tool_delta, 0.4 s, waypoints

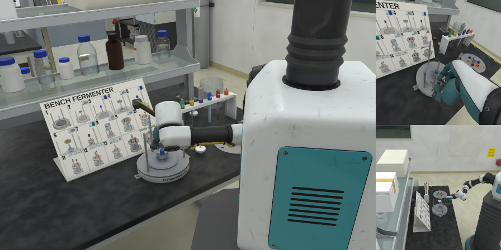R -128 554 920, -40 91 12, 29 1 96, 5, tips 18 32 107, 18 60 108, 7 45 63, -10 42 56, -22 42 51. Base. Camera 710, -2 46 89, 100 4 0

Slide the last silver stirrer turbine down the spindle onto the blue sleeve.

R523578494488506521495t500503498i501495497m500500500r500499501l500500500 B499499500
